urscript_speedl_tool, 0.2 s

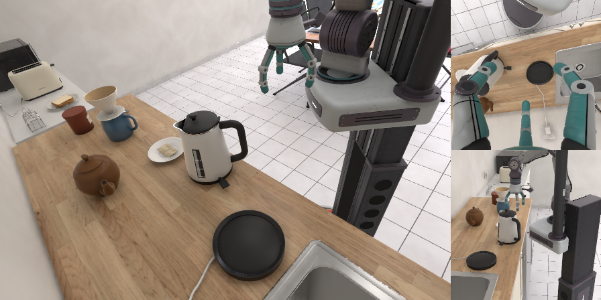R 94 243 505, -1 100 0, 2 0 -100, 91, tips 0 -54 124, 44 26 125, -44 26 125. Camera 597, -9 64 76, 99 14 0

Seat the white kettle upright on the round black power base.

speedl(in_tool([-0.114, -0.210, 0.012, 0.00, -0.01, 0.15]), a=5)
rq_move(85)
set_thumb([0.000, -0.024, 0.001])
set_index([0.033, 0.016, 0.005])
set_middle([-0.033, 0.016, 0.005])
